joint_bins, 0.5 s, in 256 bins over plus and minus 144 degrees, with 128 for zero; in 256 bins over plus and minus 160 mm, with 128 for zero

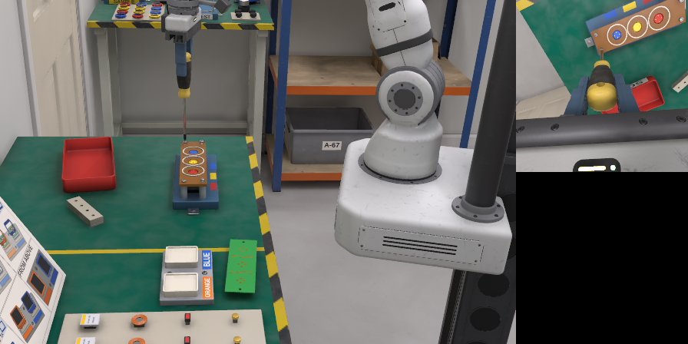R joints 12 18 107 0 55 -12, 535 -99 236, 1 0 -100, 0 100 0, 31. Torso joints 500. Base. Camera 135 1241 691, 15 -88 -45, -98 -19 4

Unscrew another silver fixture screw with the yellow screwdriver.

128 128 128 128 128 183 0 128 128 128 128
